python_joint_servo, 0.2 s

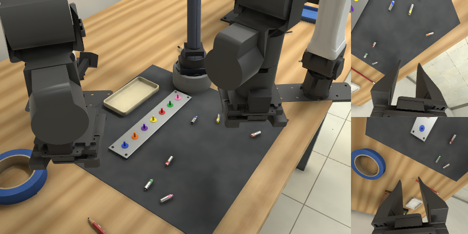R joints 15 10 95 74 91 15, 327 -220 112, 2 -1 -100, 0 100 -1, 42. L joints 45 17 86 76 91 42, 266 56 113, 2 1 -100, 5 100 1, 42. Camera 728 -98 530, -74 6 -67, 7 100 1
right.servo_j([0.258, 0.173, 1.664, 1.289, 1.582, 0.261])
right.gripper.move(0.042)
left.servo_j([0.787, 0.292, 1.508, 1.330, 1.593, 0.741])
left.gripper.move(0.042)

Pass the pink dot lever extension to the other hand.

right.servo_j([0.276, 0.222, 1.650, 1.272, 1.558, 0.453])
right.gripper.move(0.022)
left.servo_j([0.865, 0.212, 1.571, 1.235, 1.644, 0.725])
left.gripper.move(0.018)
